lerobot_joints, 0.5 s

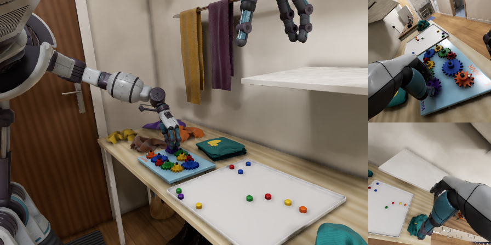R joints 127 77 -92 124 80 -80 48, 566 -352 525, 0 0 -100, 100 0 0, 119, tips 21 -14 152, 30 130 154, 6 130 155. L joints 63 71 -78 98 113 -47 -69, 557 367 62, 1 -2 -100, -25 97 -2, 14, tips 22 -40 153, 33 -75 154, 9 -74 154. Torso joints 549. Camera 165 -845 518, 35 90 -26, 92 -38 -8
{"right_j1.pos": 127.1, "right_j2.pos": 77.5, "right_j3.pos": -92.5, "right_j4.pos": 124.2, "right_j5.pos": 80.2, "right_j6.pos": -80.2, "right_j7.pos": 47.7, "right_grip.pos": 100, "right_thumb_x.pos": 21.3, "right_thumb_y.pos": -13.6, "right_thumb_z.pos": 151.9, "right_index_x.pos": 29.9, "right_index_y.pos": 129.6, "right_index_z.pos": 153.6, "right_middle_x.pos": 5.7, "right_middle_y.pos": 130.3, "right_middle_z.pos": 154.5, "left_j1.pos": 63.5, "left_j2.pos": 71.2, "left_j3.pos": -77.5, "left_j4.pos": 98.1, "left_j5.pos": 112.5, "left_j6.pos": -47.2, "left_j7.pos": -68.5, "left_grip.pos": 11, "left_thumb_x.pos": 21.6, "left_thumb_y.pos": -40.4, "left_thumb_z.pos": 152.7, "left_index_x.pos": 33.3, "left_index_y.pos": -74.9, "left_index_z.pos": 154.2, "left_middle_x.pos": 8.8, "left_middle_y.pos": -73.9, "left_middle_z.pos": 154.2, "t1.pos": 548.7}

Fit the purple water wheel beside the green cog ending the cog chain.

{"right_j1.pos": 127.0, "right_j2.pos": 77.4, "right_j3.pos": -92.5, "right_j4.pos": 124.2, "right_j5.pos": 80.2, "right_j6.pos": -80.2, "right_j7.pos": 47.7, "right_grip.pos": 100, "right_thumb_x.pos": 21.2, "right_thumb_y.pos": -13.5, "right_thumb_z.pos": 151.9, "right_index_x.pos": 30.0, "right_index_y.pos": 129.5, "right_index_z.pos": 153.6, "right_middle_x.pos": 5.7, "right_middle_y.pos": 130.2, "right_middle_z.pos": 154.5, "left_j1.pos": 62.4, "left_j2.pos": 70.5, "left_j3.pos": -77.5, "left_j4.pos": 97.1, "left_j5.pos": 112.6, "left_j6.pos": -46.5, "left_j7.pos": -69.5, "left_grip.pos": 0, "left_thumb_x.pos": 21.7, "left_thumb_y.pos": -50.5, "left_thumb_z.pos": 149.8, "left_index_x.pos": 32.2, "left_index_y.pos": -69.2, "left_index_z.pos": 152.4, "left_middle_x.pos": 8.3, "left_middle_y.pos": -68.7, "left_middle_z.pos": 152.3, "t1.pos": 548.7}
